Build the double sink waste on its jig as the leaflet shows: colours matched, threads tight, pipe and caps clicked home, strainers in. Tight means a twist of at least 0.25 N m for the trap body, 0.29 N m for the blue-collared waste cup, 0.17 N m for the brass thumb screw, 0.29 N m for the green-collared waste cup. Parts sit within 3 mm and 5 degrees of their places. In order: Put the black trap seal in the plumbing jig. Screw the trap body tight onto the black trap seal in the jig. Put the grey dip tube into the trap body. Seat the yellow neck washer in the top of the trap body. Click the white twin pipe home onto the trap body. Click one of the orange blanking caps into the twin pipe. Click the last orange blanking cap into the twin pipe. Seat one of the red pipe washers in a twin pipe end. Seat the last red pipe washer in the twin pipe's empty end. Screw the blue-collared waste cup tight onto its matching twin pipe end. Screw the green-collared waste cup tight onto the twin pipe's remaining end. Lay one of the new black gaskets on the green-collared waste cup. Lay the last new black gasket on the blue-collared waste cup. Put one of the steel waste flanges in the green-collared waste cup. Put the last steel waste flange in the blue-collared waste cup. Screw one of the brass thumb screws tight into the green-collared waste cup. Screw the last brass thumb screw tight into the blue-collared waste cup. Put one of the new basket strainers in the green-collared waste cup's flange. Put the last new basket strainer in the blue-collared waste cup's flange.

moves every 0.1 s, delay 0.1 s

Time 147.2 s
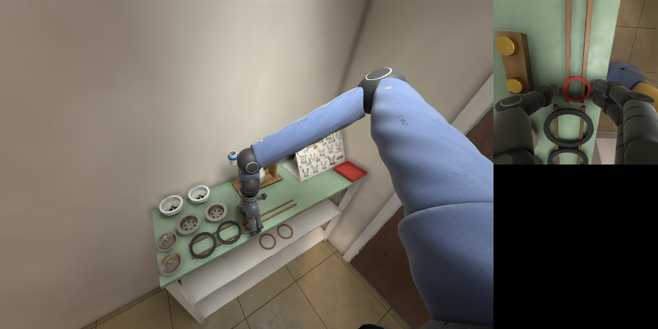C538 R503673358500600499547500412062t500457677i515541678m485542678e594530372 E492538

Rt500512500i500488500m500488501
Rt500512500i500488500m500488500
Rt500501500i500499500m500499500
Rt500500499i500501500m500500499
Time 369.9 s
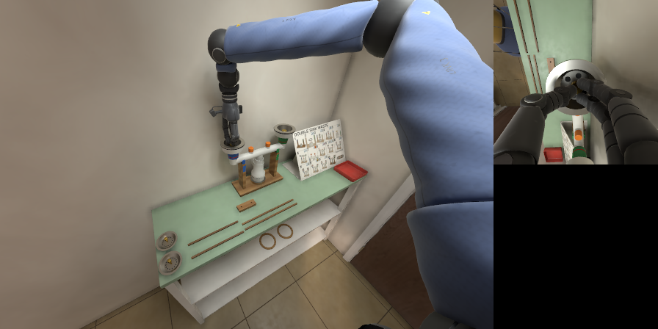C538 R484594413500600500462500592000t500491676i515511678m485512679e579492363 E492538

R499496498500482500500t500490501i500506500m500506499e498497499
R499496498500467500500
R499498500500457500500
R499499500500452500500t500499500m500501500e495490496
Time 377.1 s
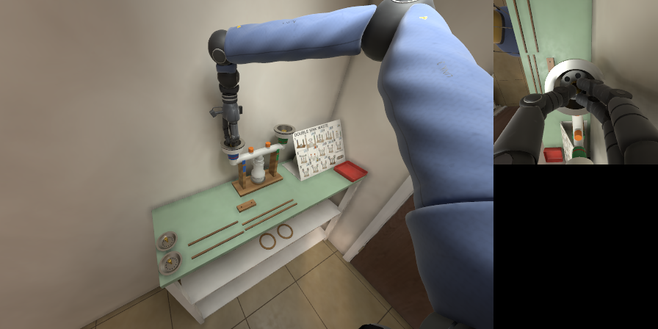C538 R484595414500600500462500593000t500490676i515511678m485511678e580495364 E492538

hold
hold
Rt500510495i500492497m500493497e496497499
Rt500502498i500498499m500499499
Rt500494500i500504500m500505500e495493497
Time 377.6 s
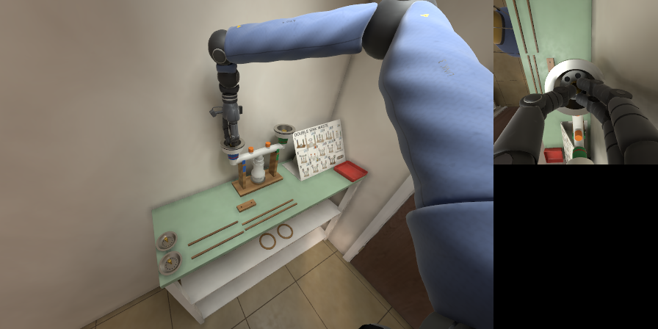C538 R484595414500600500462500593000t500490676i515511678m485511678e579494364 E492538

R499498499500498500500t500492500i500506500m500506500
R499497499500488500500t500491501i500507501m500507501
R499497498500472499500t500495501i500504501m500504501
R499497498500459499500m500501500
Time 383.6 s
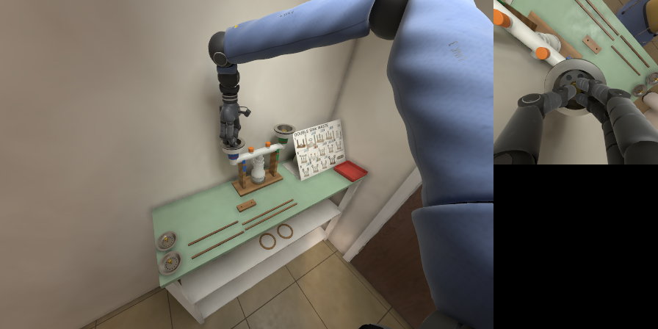C538 R484595414500600500442500419000t500489675i515509678m485511678e577487360 E492538

R499499499500549500500e503514507
R499499499500549500500
R499499499500550500500
R499499499500550500500e503515507
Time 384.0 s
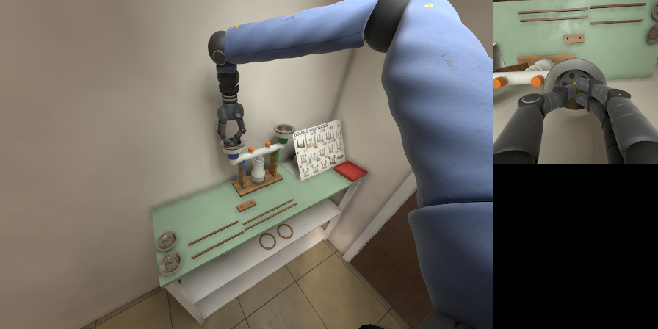C538 R484595414500600500402500480000t500489675i515509678m485511678e579492363 E492538

R500499499500549500500
R499499499500548500500e499505503
R499499499500547500500e497496498
R499499498500545500500
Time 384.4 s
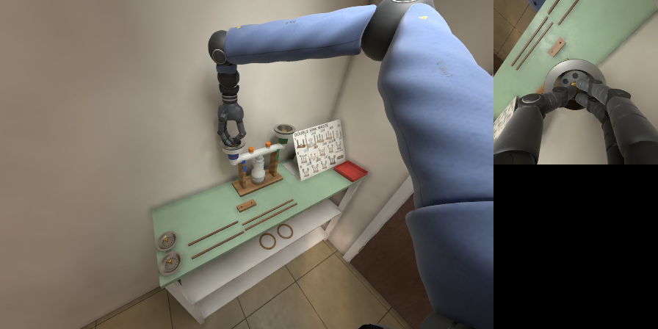C538 R484595414500600500413500550000t500489675i515509678m485511678e579494364 E492538

R500499498500544500500e500506503
R500499499500543500500e499501501
R500500498500535500500
R500499498500518500500
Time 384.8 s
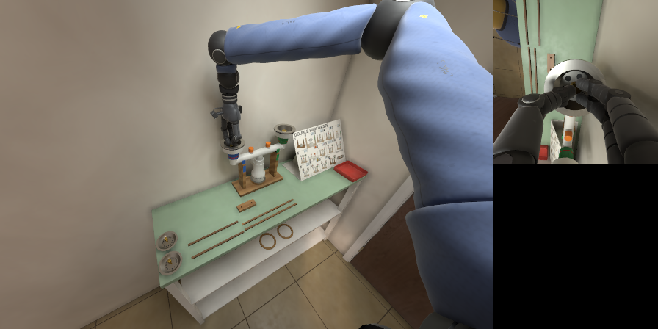C538 R484595414500600500458500591000t500489675i515510678m485511678e580495364 E492538

R500499499500505500500
hold
hold
R499499498500500500500
hold
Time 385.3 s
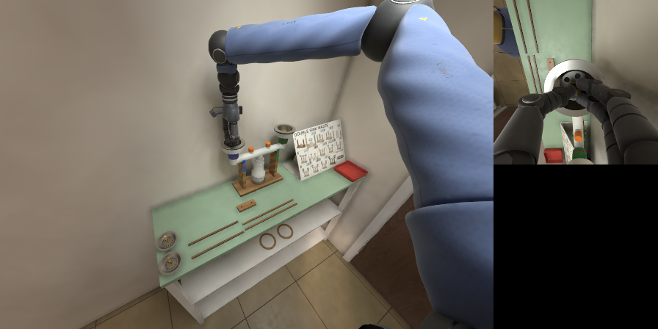C538 R484595414500600500463500593000t500489675i515510678m485511678e580496364 E492538

hold
hold
R499499498500500500500
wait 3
R499499498500499499500t500509496m500491496e497499500
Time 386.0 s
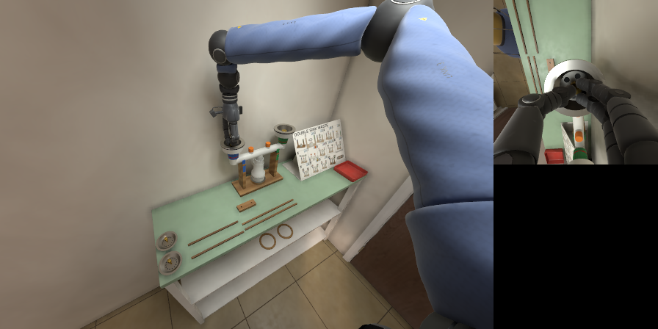C538 R483595414499600500463500593000t500489675i515510678m485511678e580496364 E492538

R500499498500498499500t500505498i500495497m500494497e495493498
R500498498t500498500i500502499m500501499e496490496
R500497498501496500500t500493501i500507500m500506500
R500496499501482500500t500491502i500507500m500506500
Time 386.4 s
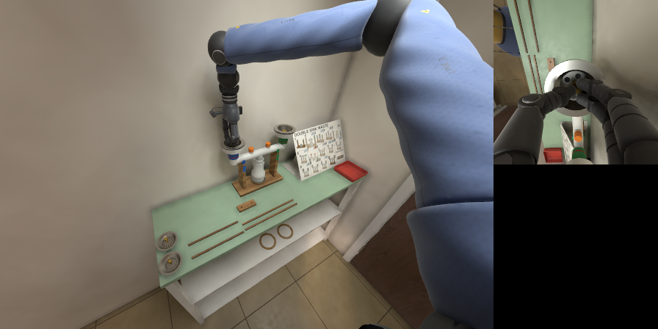C538 R484595414500600500460500591002t500488675i515511678m485512677e579492363 E492538

R499497499500466500500
R498498498500457499500t500497500
R498498498500453499500
R499498499500451500500e496490495
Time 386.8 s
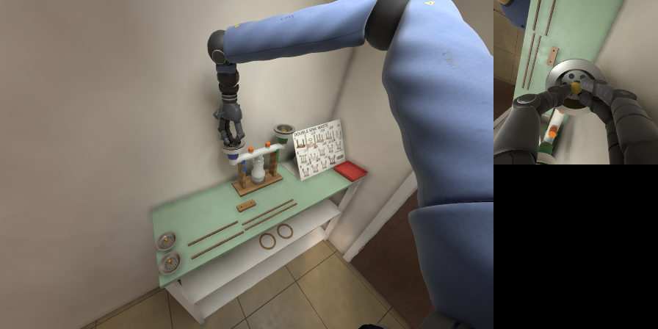C538 R483595414500600500415500553013t500481676i515517678m485517678e577489361 E492538

R500498499500450500500
R500499498501450500500e495488494
R499498499501451500500
R499498499500451500500
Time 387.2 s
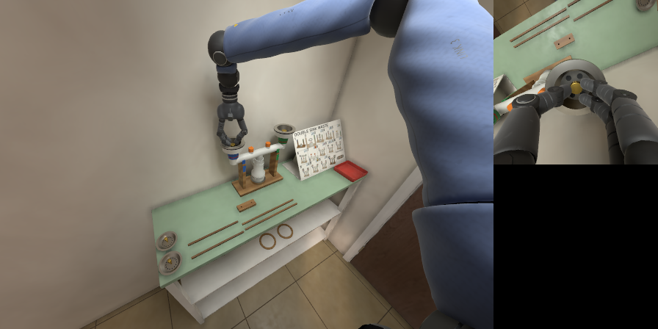C538 R484594414500600500402500481014t500481676i515517678m485517678e576483358 E492538

R499499499500451500500e492488494
R499499499500451500500
R499498498501451500500
R499498498501451500500e491487492
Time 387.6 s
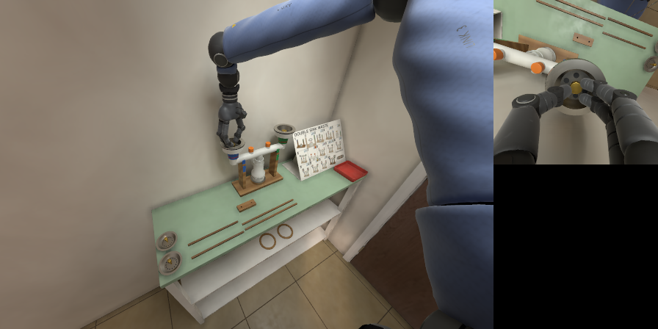C538 R484594414500600500440500420014t500481676i515517678m485517678e573477355 E492538

R499499499500450500500
R499498499500449500500
R499499499501449500500e488485491
R499498498501448500500
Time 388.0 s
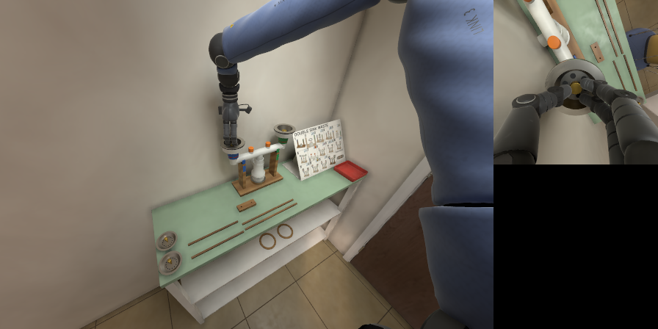C538 R484594414500600500512500401014t500481676i515517678m485517678e569469350 E492538

R499498498501448500500
R499498499500448500500e485487490
R499499499500449500500
R499498499501449500500
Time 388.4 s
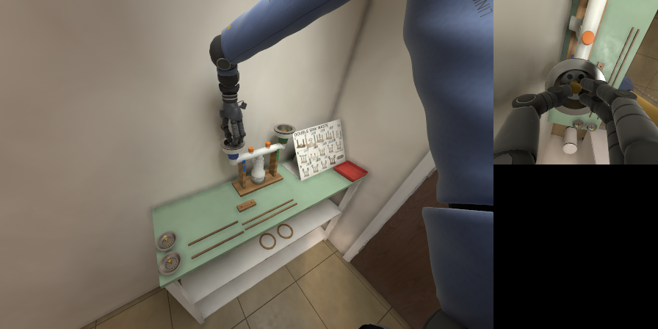C538 R484594414500600499579500438014t500481676i515517678m485517678e563462345 E492538

R499498498501448500500e483486489
R499498498500448500500
R499498498500447500500
R499499499500448500500
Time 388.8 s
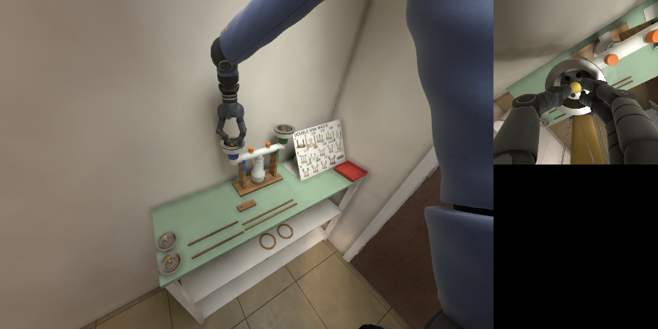C538 R484594414500600499599500513014t500481676i515517678m485517678e555456339 E492538

R499499499501451500500e487495494
R499500499500452500500e495500500
R500501499500452500500e499504504
R499501499500458500500e500504504
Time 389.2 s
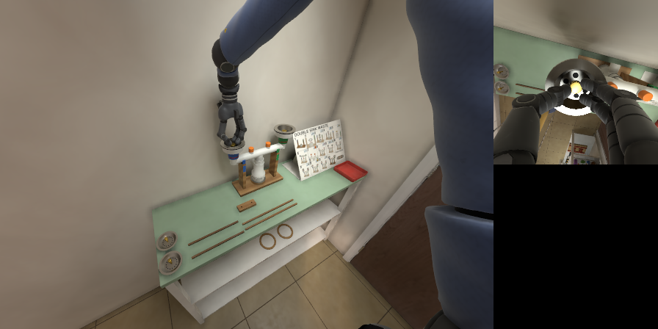C538 R484595414500600500565500576014t500481676i515517678m485517678e552454337 E492538

R499500498500476500500
hold
hold
hold
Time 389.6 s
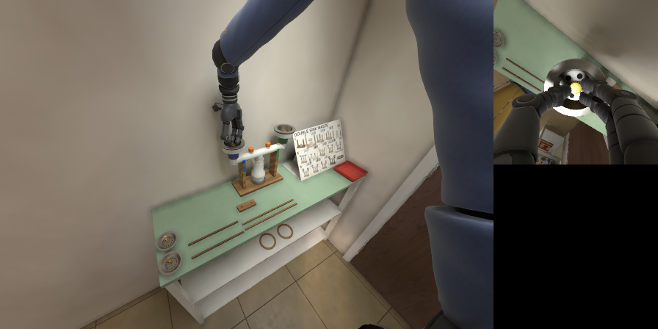C538 R484595414500600500547500588014t500481676i515517678m485517678e552454337 E492538

R499499499t500504500i500495500m500496500e503506506
Re506508508
Ri500495500m500496500e507509509
R499499499500501500500t500504501i500495500m500495500
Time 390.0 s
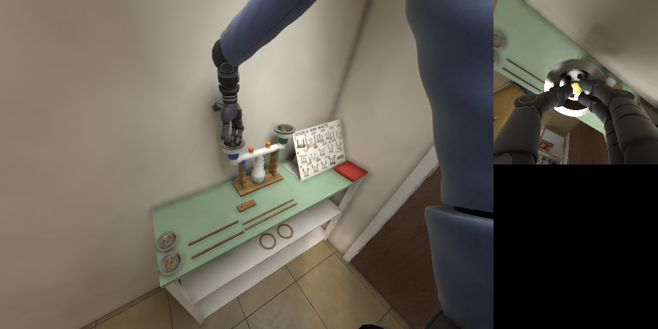C538 R484595414500600500548500588007t500484676i515513678m485514678e555455339 E492538

Ri500495500e506508508
R498498499501504500500t500505500i500495500m500495500e507510510
R499499499500517500500t500506499i500499499m500495500
R499500499500533500500t500504498i500497498m500498499
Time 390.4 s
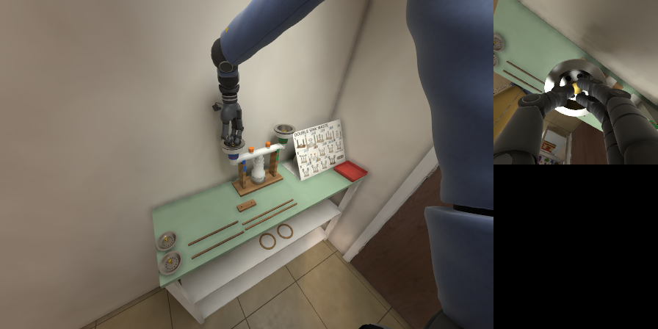C538 R484595414500600500558500582000t500488677i515510679m485510679e558458342 E492538

R499500499500544500500t500507497i500493497m500495497
R499500498500550500500t500510495i500490496m500492496
R499500498500552500500t500511495i500490496m500491496
R499500498500552500500
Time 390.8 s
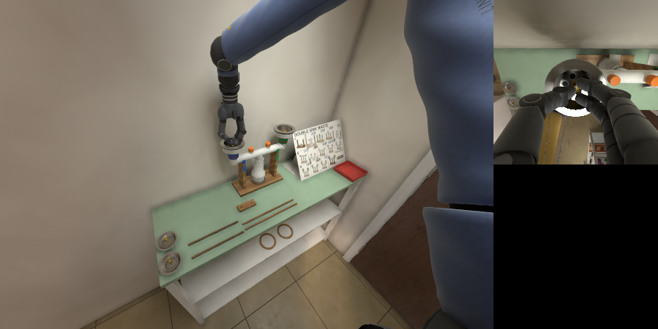C538 R484595414500600500597500525000t500489676i515510678m485510678e565465347 E492538

R499500498500552500500i500490496e509519514
R499500499499552500500
R499500499499552500500
R499500499500552500500e508519513
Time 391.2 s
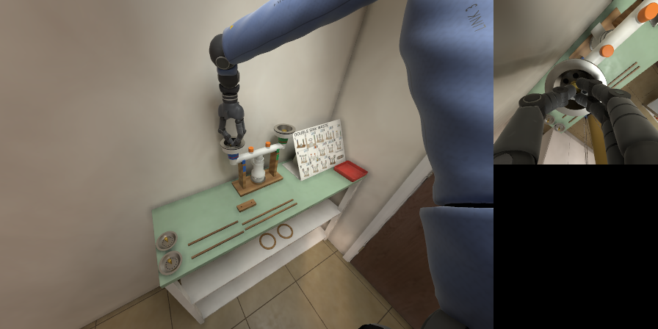C538 R484595414500600500586500449000t500489676i515510678m485510678e571472352 E492538

R499500499500552500500
R499500499500551500500
R499500499499550500500e506518511
R499500499499550500500
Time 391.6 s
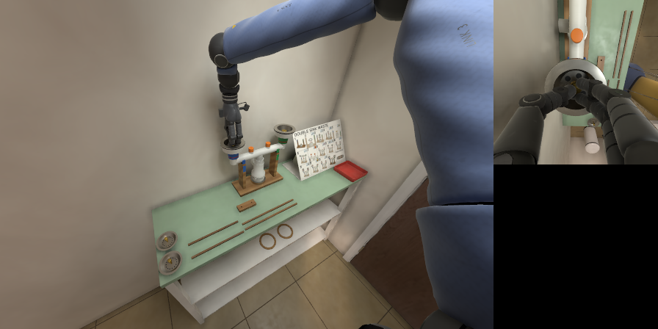C538 R484595414500600500527500404000t500489676i515510678m485510678e574479356 E492538

R499500499500550500500
R499500499500549500500e505517509
R500500499500549500500
R500500499500550500500
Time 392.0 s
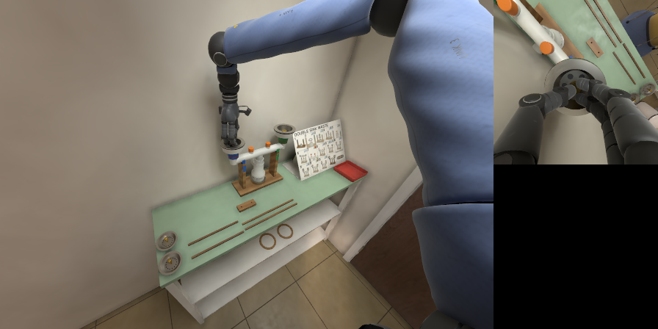C538 R484595414500600500455500411000t500489676i515510678m485510678e577485360 E492538

R500500499500550500500e504516508
R500500499500550500500
R500500499500550500500e502515508
R500500499500549500500
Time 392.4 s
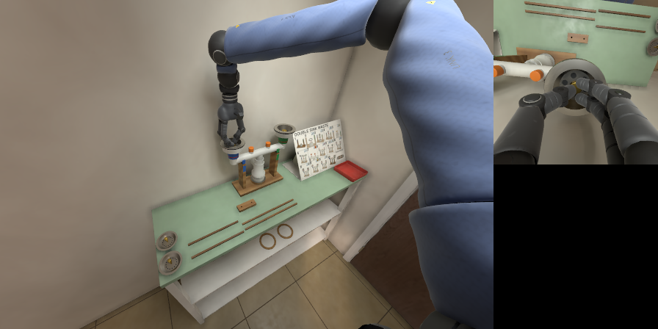C538 R484595414500600500406500465000t500489676i515510678m485510678e579491363 E492538

R499500498500549500500e502514507
R499500498500550500500
R499500498500549500500e498503502
R500500498500546500500e495496499
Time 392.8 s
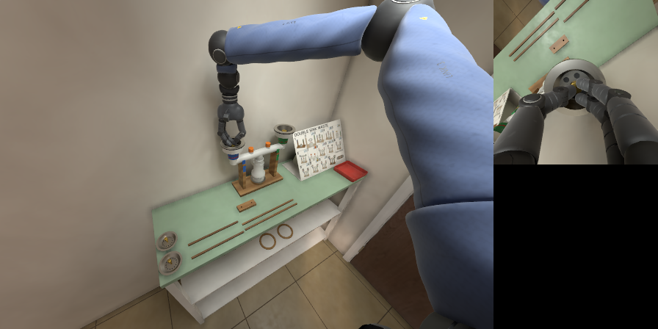C538 R483595414500600500407499538000t500489676i515510678m485510678e580495364 E492538

R500500498500544500500
R499500498500544500500e500505502
R500500498499544500500e497501501
R499500498499532500500
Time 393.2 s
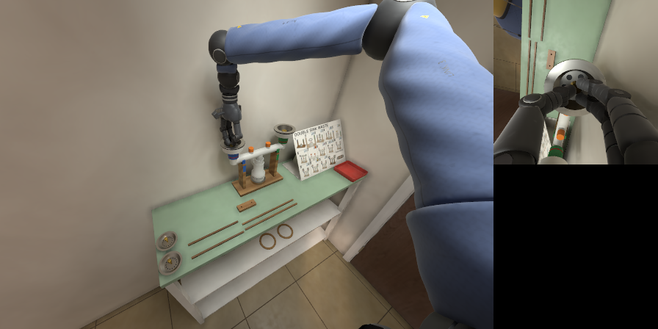C538 R484595414500600500450500587000t500489676i515510678m485510678e580494364 E492538

R499500498500514499500
hold
R499500498500500500500
hold
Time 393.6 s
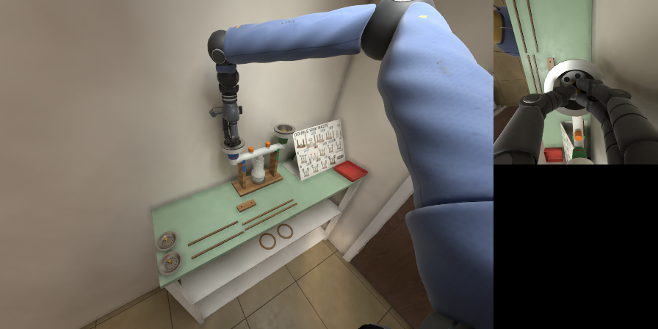C538 R484595414500600500462500593000t500489676i515510678m485510678e580495364 E492538

hold
Rt500509495i500492496m500493496
Rt500502498i500498498m500499498e496496499
R499500498500499499500t500494500i500505499m500505499e495491496
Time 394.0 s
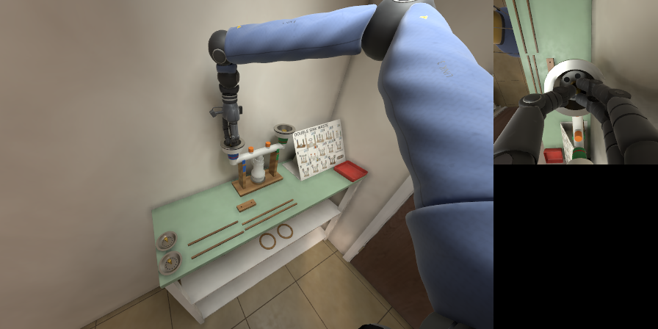C538 R483595414500600500462500593000t500489676i515510678m485510678e579494364 E492538

R499498498t500492501i500507500m500507500e495490496
R499497498500488500500t500491502i500508501m500507501e498497499
R499497498500472500500i500504501m500504501
R500498499500459500500t500498500
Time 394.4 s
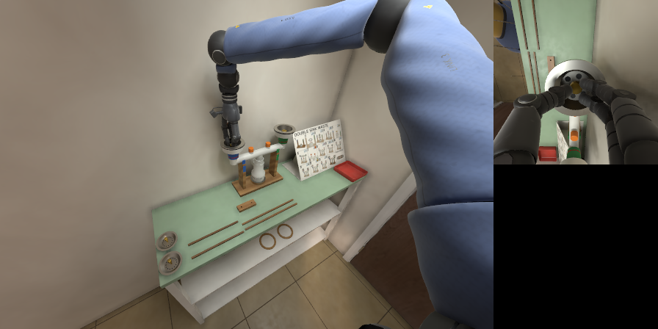C538 R484595414500600500444500583013t500481677i515517678m485517678e578491362 E492538

R499497499501453500500
R499498499501451500500t500501500e495489495
R499498498500451499500
R499499498500451499500e493489495
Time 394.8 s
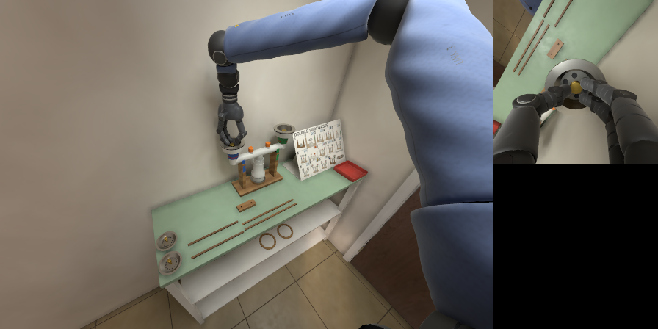C538 R484595414500600500403500525013t500481677i515517678m485517678e577486360 E492538

R499499499500451500500
R499499499500451500500e494488494
R499498499500451500500
R499498499501450500500e493486492
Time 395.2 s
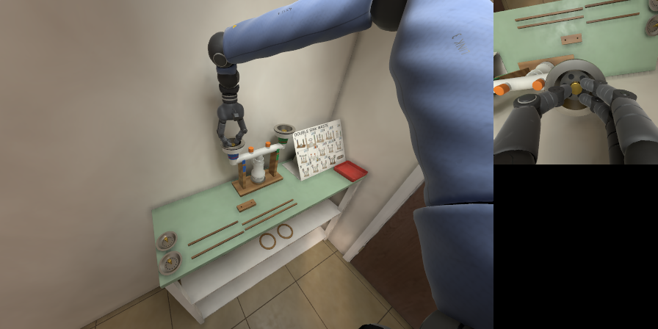C538 R484595414500600500411500454013t500482677i515517678m485517678e574480357 E492538

R499499499501450500500
R499498498500451500500
R499498498500451500500e490487492
R499498499500450500500
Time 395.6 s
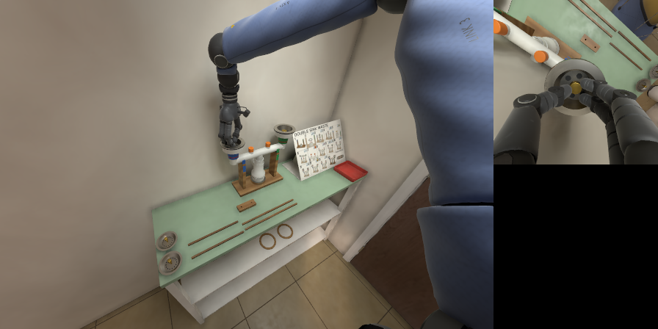C538 R484595414500600499467499406013t500482677i515517678m485517678e571473353 E492538

R499498499501449500500
R499499499501448500500e488485490
R499499499500448500500
R499498499500449500500
